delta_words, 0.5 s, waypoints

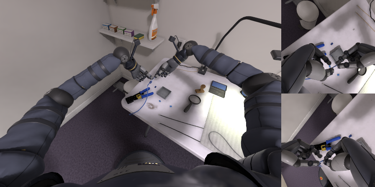R 96 382 438, -67 40 -63, -18 73 66, 0, tips 15 43 124, 17 54 126, 7 45 63, -10 43 56, -22 42 51. L 60 384 425, 83 51 -22, 25 -69 -68, 2, tips 15 -35 124, 16 -60 126, 7 -45 71, -10 -40 62, -21 -39 56. Base. Head -6 52. Camera 1319, 0 78 62, 100 0 0

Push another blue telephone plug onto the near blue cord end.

R right 0t502512495i501487495m500500500r500499501l500499500 L left 1 down 3 near 6 tipaway 7 ccw 16 tipright 7 open 5t500504500i500497500m500501504r500500504l500500503 B500500500
